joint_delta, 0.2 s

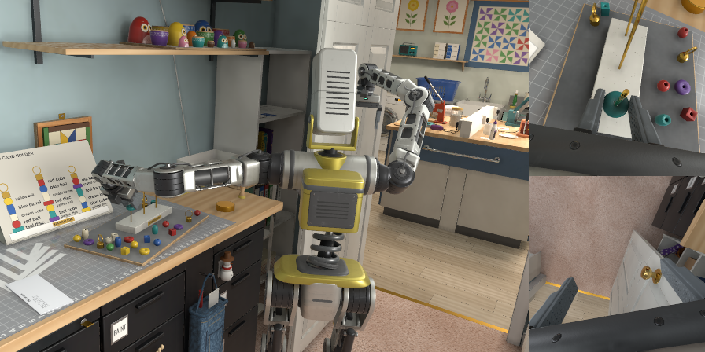R joints 143 20 -127 64 -41 102 -147, 471 -173 394, 0 0 -100, 0 100 0, 110. L joints 94 127 -100 74 -49 73 -81, 177 665 101, 63 -23 -74, -34 -94 0, 32. Torso joints 424. Base. Camera -1425 215 719, 96 -1 -29, 1 -100 7

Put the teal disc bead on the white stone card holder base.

R500499500497500502499500 L547493419481500467461515 T499 B500500500
